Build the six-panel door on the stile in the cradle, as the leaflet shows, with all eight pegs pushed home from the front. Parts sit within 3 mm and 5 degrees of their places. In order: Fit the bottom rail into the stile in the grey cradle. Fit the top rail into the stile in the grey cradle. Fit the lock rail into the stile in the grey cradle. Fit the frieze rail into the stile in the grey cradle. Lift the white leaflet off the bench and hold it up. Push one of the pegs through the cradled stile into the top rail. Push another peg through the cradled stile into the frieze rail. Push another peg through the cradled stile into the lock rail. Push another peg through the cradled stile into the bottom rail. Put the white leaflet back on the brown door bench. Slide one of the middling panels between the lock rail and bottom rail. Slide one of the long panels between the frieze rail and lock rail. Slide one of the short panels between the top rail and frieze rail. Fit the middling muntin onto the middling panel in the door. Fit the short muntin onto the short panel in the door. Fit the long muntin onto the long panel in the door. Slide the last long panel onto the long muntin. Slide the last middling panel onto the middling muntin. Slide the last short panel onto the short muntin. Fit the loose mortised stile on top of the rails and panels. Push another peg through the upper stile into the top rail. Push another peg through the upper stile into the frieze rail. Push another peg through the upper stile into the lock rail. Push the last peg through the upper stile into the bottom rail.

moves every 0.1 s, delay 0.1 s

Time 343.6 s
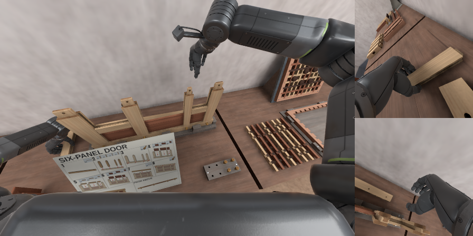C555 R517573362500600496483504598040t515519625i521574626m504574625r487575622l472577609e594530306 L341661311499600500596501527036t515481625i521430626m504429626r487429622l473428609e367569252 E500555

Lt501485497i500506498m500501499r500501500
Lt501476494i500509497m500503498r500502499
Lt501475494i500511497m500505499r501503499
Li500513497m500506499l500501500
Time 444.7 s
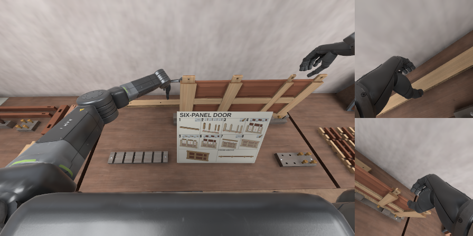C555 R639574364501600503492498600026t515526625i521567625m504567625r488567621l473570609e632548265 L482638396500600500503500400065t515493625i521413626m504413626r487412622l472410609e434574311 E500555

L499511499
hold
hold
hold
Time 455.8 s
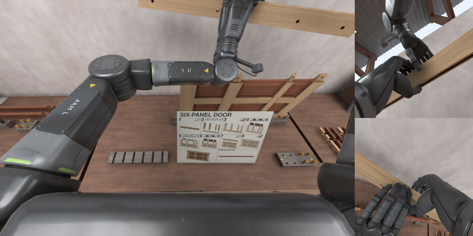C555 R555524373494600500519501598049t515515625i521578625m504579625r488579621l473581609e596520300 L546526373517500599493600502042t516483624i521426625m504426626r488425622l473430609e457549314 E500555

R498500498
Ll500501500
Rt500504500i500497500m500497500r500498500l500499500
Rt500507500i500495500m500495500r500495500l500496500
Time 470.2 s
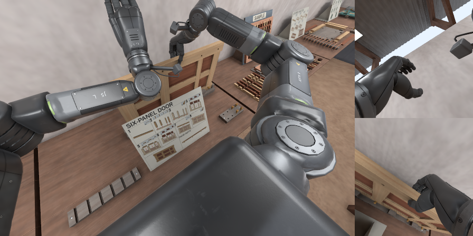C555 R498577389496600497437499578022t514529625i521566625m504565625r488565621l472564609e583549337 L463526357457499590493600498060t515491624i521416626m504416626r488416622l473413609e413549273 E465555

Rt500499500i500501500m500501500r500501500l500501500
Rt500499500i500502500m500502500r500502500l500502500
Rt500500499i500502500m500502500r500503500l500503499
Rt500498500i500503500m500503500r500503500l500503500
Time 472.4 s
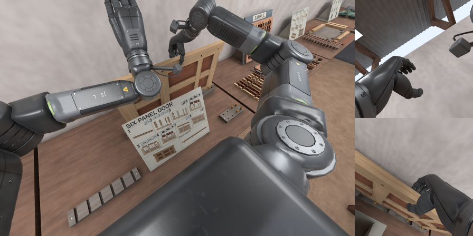C555 R498575389496600497437499578043t515518624i521575626m504576625r487576621l473578609e583549337 L463526357457499590493600497060t515491624i521416626m504416626r488416622l473413609e413549273 E465555

R503463499500502497500
R514467500501506494500
R527475501502509490500
R538486502502512488500e508490495
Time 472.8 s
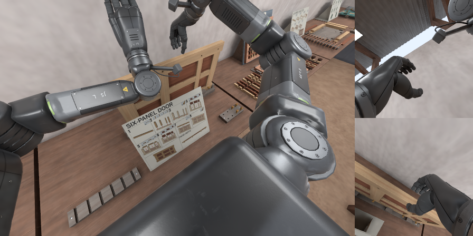C555 R500563389500600498440502580043t515518624i521575626m504576625r487576621l473578609e580545339 L463526357457499590493600498060t515491624i521416626m504416626r488416622l473413609e413548273 E465555

R543496502502512488500e513491492
R544504501502512488500e515496491
R541508500502511489500
R527506499501507493500
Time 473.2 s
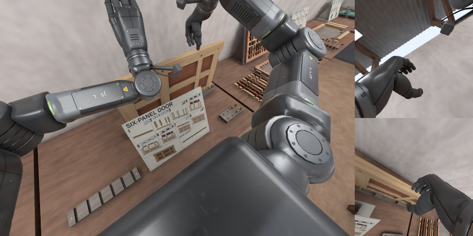C555 R520560391517598499457508590043t515518624i521575626m504575625r487576621l473578609e584542336 L463526357457499590493600497060t515491624i521416626m504416626r488416622l473413609e413549273 E465555

R510503499500503497500
R500501499
hold
hold
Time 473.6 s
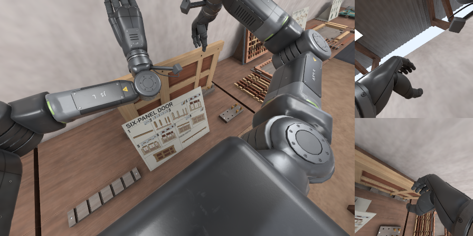C555 R525561391522598499462510592043t515518624i521575626m504575625r487576621l473578609e587542334 L463526357457499590493600498060t515491624i521416626m504416626r488416622l473413609e413548273 E465555

hold
Rt500499500i500501500m500499500
Rt500493501i499509501m500491497r500494498l500499500
Rt500482502i497520501m501475479r501478488l502484497
Rt500475499i495525498m502470459r502467468l506466482
Rt501478497i496520496m502480460r502472454l507464460
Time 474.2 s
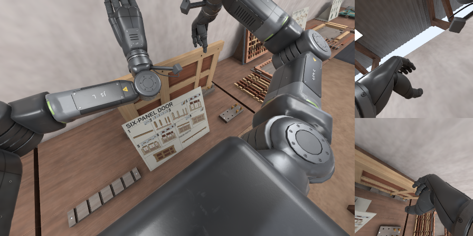C555 R525561391522598499461510592054t514505626i519591627m504555611r488559613l474567608e587542334 L463526357457499590493600498060t515491624i521416626m504416626r488416622l473413609e413548273 E465555

Ri497510497m501494477r501489463l503479458
Ri499504499m500498491r501498479l501496474
Rm500500495l499502491
Rm500501496r500500498l500501496
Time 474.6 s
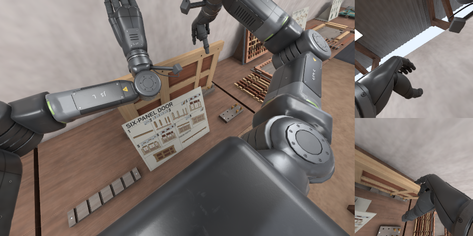C555 R525561391522598499461510592071t515488623i515606623m506543579r490540570l479538564e587542334 L463526357457499590493600498060t515491624i521416626m504416626r488416622l473413609e413548273 E465555

R500500499t500504501i500499500r500500498l500501497
R514506499501504496500t500512502i500494502
R534514499501510491500t500516501i500489501
R547522498501514488500t500514500i500484501
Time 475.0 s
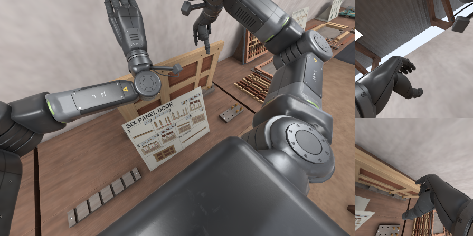C555 R529563391525597499465510593063t516496624i515602625m506544575r490540566l478539560e588543334 L463526357457499590493600498060t515491624i521416626m504416626r488416622l473413609e413548273 E465555

R549526498501515487500t500511500i500488500
R547529497501515487500t500511500i500489500
R545531497501515488500t500514500i500488500
R542534496501514488500t500513500i500488500
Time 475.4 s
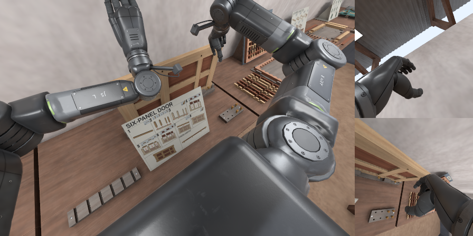C555 R547572391539592494485513598041t516510625i515586625m506544575r490540566l478539560e595546329 L463526357457499590493600498060t515491624i521416626m504416626r488416622l473413609e413548273 E465555

R541536496501515488500t500510500i500488500
R539538495500515488500t500498500i500498500
R538540495500515488500t500510498i501487498m500500498r500501499l501500498
R536543494500515488500t500501500i500496500m500500499r500501500l501500500
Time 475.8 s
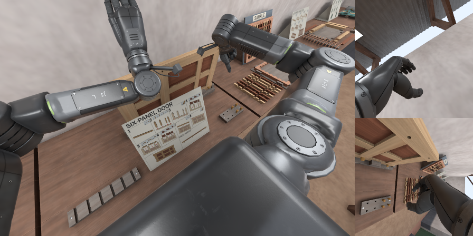C555 R566588389553583484511513599023t515521625i515573625m506544575r490540566l478539560e600548324 L463526357457499590493600498060t515491624i521416626m504416626r488416622l473413609e413548273 E465555

R534545494500516488500t499503500i499496500
R532546493499515488500t500507499i500493499l500499500
R529546493499515488500t500499500i499500500m500500501
R527549492499515488500t500499500i500502500
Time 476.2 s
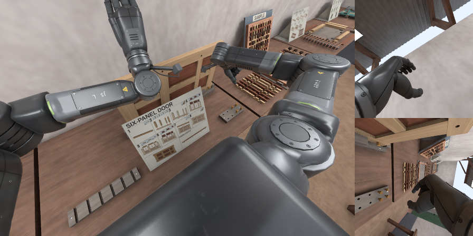C555 R581606387561573470534510594011t515528624i516564625m506544574r490541566l479539559e600551324 L463526357457499590493600497060t515491624i521416626m504416626r488416622l473413609e413548273 E465555

R525550492499516488500e483512514
R521550493499516489500i500501500l500500501e477515517 Le499503501
R517548494499515489500
R510548495499511491500
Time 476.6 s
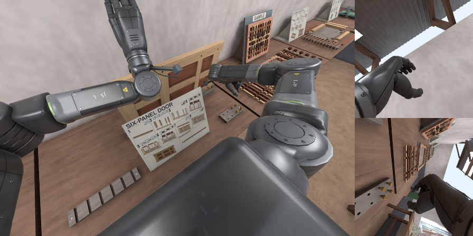C555 R590624384564564457553504585015t515526624i515568625m506544574r490541566l479539559e593557330 L463527357457499590493600498060t515491624i521416626m504416626r488416622l473413609e413549273 E465555

R504545497499507494500
R500531498
R499513499
R500502499
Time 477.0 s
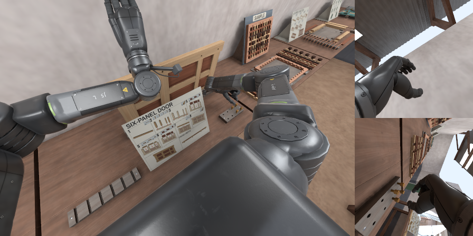C555 R593641382564557448563500578015t515526624i515568625m506544574r490541566l479539560e583566334 L463527357457499590493600497060t515491624i521416626m504416626r488416622l473413609e413549273 E465555

hold
hold
hold
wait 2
R499507499
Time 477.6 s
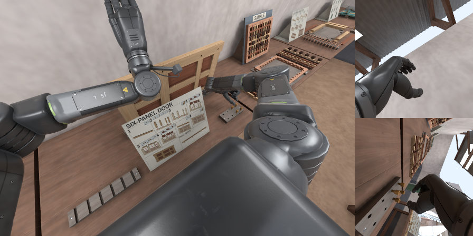C555 R593642382564557449562500578015t515526624i515568625m506544574r490541566l479539560e583567335 L463527357457499590493600498060t515491624i521416626m504416626r488416622l473413609e413549273 E465555

R498515499499500499500
R498522499
R499525499
R500522499
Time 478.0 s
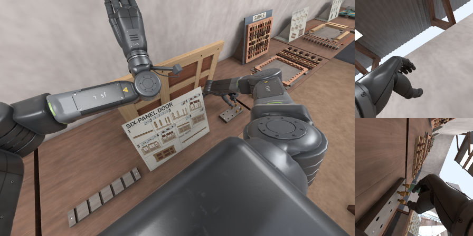C555 R593647382564556448562501578015t515526624i515568625m506544574r490541566l479539560e580570335 L463527357457499590493600497060t515491624i521416626m504416626r488416622l473413609e413549273 E465555

R499517498
R499510498
hold
R500500500
